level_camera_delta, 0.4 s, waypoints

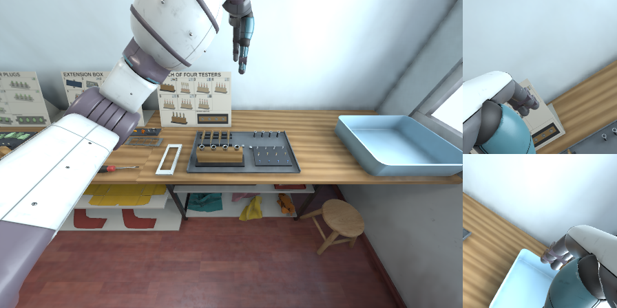R 610 71 334, 0 100 0, 0 0 100, 119, tips 21 -14 152, 30 130 154, 6 130 155. L 31 143 576, 0 100 0, 0 0 -100, 119, tips 22 14 152, 30 -130 154, 6 -130 154. Base. Head 0 45. Camera 545, 0 71 71, 100 0 0

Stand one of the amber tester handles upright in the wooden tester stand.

Rt500500500i500500500 L500500500500500500470i493500499m501570460 B500500500
